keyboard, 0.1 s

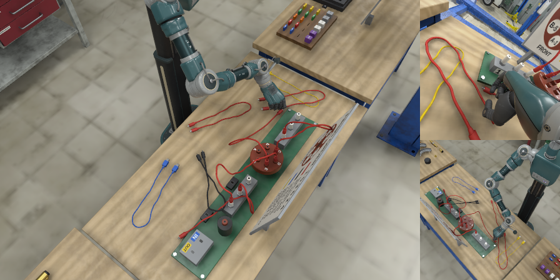R 238 1352 1022, 7 100 5, 65 -1 -76, 8, tips 17 31 106, 18 63 108, 6 43 72, -10 40 65, -21 39 58. Base. Camera 2181, -4 85 53, 100 5 0

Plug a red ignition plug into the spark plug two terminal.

> a6 r4 s5 e1 l1 z4 thumb 0 0 -2
